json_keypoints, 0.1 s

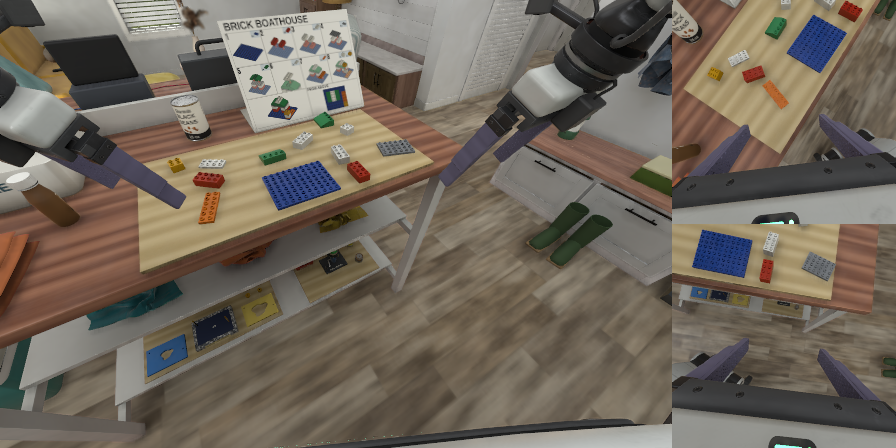R 487 -277 155, 31 15 -94, 43 -90 0, 128. L 468 273 155, 32 -17 -93, -43 -90 1, 128. Base. Camera 148 -6 405, 66 -5 -75, -8 -100 0
{"right": {"points": [450.1, -294.3, 268.1, 455.4, -209.7, 155.4, 518.5, -343.5, 155.1]}, "left": {"points": [428.9, 293.2, 266.9, 436.2, 206.3, 156.2, 499.5, 340.1, 154.2]}, "base": [0.0, 0.0, 0.000]}

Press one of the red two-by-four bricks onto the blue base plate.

{"right": {"points": [450.2, -294.3, 268.4, 455.5, -209.5, 155.8, 518.7, -343.4, 155.4]}, "left": {"points": [429.6, 294.6, 267.4, 435.1, 209.7, 155.1, 498.3, 343.5, 154.4]}}
